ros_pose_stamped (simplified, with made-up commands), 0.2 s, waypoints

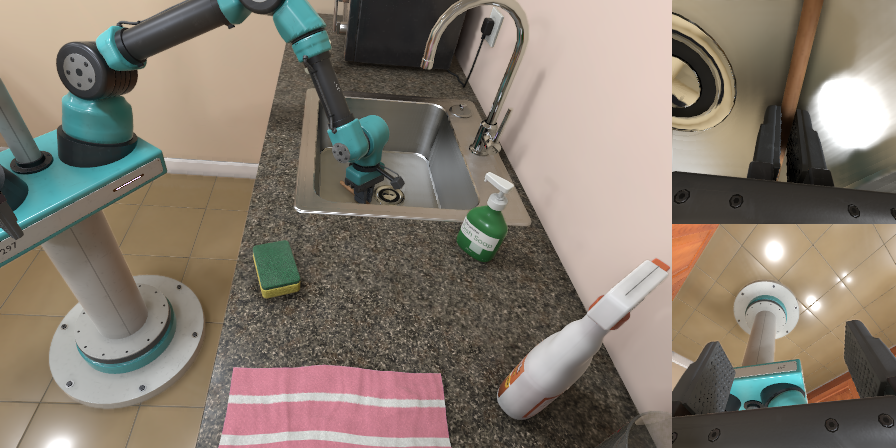R 542 -246 1136, 0 0 -100, 0 -100 0, 94. L 638 494 760, 10 -3 -99, -27 -96 1, 10. Camera 995 -255 1475, -35 61 -71, 82 57 8
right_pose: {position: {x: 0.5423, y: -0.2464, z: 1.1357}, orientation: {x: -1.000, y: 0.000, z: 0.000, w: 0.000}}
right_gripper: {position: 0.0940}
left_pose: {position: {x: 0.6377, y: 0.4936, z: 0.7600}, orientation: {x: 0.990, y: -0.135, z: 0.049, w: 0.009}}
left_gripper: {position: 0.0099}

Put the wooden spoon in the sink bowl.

right_pose: {position: {x: 0.5423, y: -0.2463, z: 1.1357}, orientation: {x: -1.000, y: 0.000, z: 0.000, w: 0.000}}
left_pose: {position: {x: 0.6377, y: 0.4936, z: 0.7538}, orientation: {x: 0.990, y: -0.135, z: 0.050, w: 0.010}}
left_gripper: {position: 0.0002}
